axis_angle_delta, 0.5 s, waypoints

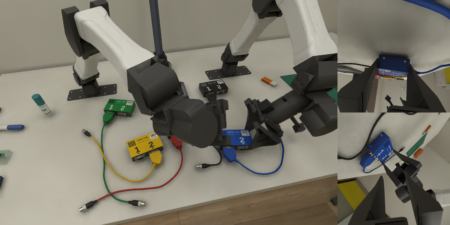R 429 77 114, -16 85 -50, -83 17 54, 44. L 427 212 23, -10 -66 -75, 97 -22 6, 60. Camera 706 -84 499, -67 11 -73, 19 98 -3

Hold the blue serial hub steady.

right position: 0.0 0.0 0.0; rotation: 0.55 -0.83 -0.04 0.1
left position: -0.8 0.2 0.7; rotation: -0.23 -0.97 0.02 17.8; gripper: 5.0
